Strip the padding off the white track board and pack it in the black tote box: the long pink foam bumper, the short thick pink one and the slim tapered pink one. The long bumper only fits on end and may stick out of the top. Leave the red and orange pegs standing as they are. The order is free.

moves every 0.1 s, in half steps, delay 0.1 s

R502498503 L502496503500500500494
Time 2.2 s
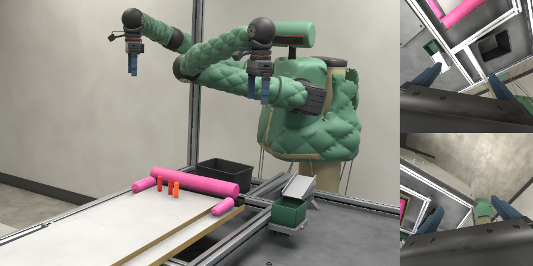C512 R435555762500600500476500597110e470519883 L549561650500600500476500597110e493544754

R502496503 L501500486499500494500e500500500
L503506460498500485488e505480497
L503512435496498477500e507496476
L501514415495498471491e502540451
L499518400495500466500e502570430
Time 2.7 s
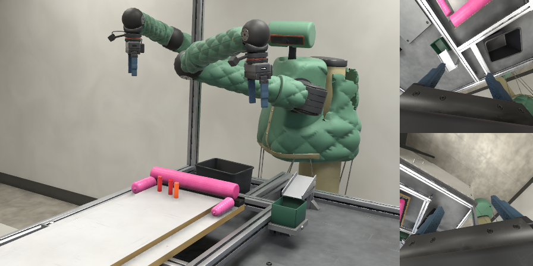C512 R435555762500600500476500597110e470519883 L549564636516599499475505597086e495543748

L500520397494500464491e506578424
L499518400494498464500e510580423
L500514402494498464490e516578422
L502514401493500463500e522580419
L501516399493500463491e529576420
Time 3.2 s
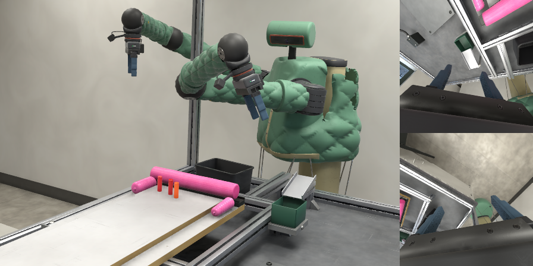C512 R435555762500600500476500597110e470519883 L548570608548588495478517596067e499561728

L501516399494498464500
L499516400494498464494
L499510411494500469500
L500510427495500475500
L502502453497500483500
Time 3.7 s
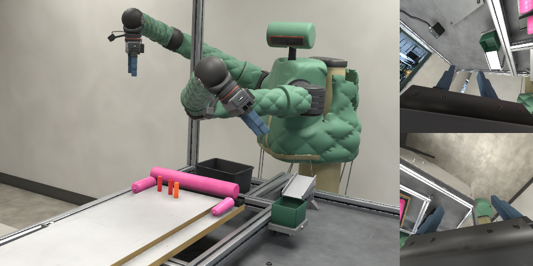C512 R435555762500600500476500597110e470519883 L547574584571570493483526595052e507573710

hold
L501494502
hold
hold
hold
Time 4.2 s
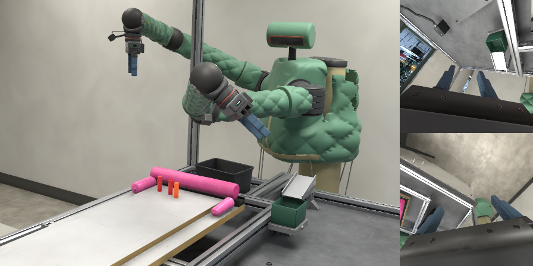C512 R435555762500600500476500597110e470520883 L547574580574567493485528595052e511575705

hold
L503494505
hold
hold
hold
